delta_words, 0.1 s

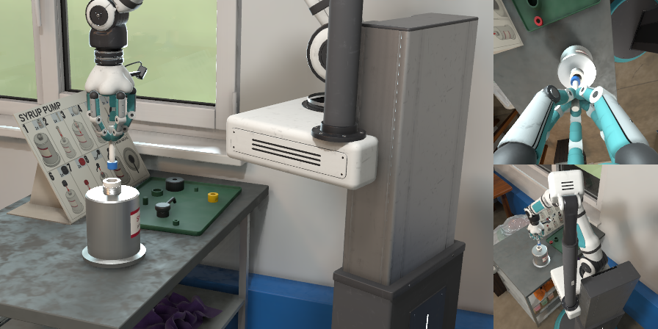R -279 410 1545, 0 100 0, 2 0 -100, 6, tips 0 -11 147, 10 -4 147, 6 9 147, -7 9 146, -11 -4 146. Base. Camera 692, 1 29 96, 100 -2 0

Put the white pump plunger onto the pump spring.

R left 2 down 5 near 7 tipaway 0 close 6t500511493i485506490m490486490r510487491l515504490 B500500500
